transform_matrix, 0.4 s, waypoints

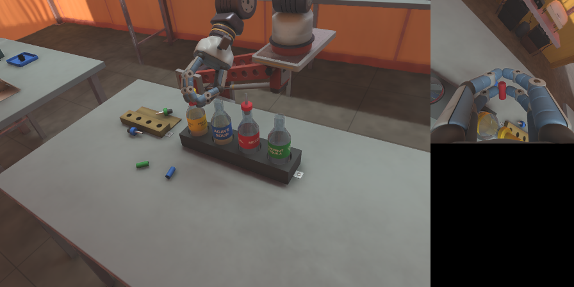R 387 -651 213, 6 -80 -60, -66 -48 58, 0, tips 18 -6 146, 18 7 146, -18 13 146, -18 -14 146. Base. Camera 826 -1050 582, -53 53 -66, 77 62 -13
matrix: 0.750 -0.659 0.055 0.387 -0.360 -0.478 -0.801 -0.651 0.554 0.581 -0.596 0.213; gripper: 0.000; thumb: 0.018 -0.006 0.146; index: 0.018 0.007 0.146; middle: -0.018 0.013 0.146; ring: -0.018 -0.014 0.146
base: 0.000 0.000 0.000

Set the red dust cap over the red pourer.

matrix: 0.575 -0.818 0.019 0.406 -0.347 -0.265 -0.900 -0.627 0.741 0.511 -0.436 0.238; thumb: 0.018 -0.005 0.145; index: 0.018 0.004 0.144; middle: -0.018 0.009 0.145; ring: -0.018 -0.010 0.145
